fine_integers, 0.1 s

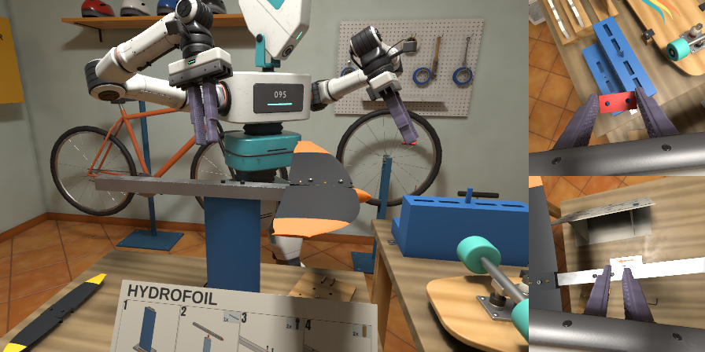R 457 -390 483, 33 -7 -94, -80 -55 -24, 18. L 588 95 467, 44 25 -86, 50 -86 1, 59. Base. Camera 1075 -634 588, -82 51 -27, 52 85 1
45744,-39048,48306,-26363,14312,-5060,1846,58804,9521,46730,-28120,-7592,-7616,5947,0,0,0

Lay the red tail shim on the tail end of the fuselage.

45714,-39123,48305,-26356,14311,-5057,1846,58835,9408,46761,-28113,-7591,-7622,5716,84,-1,-717
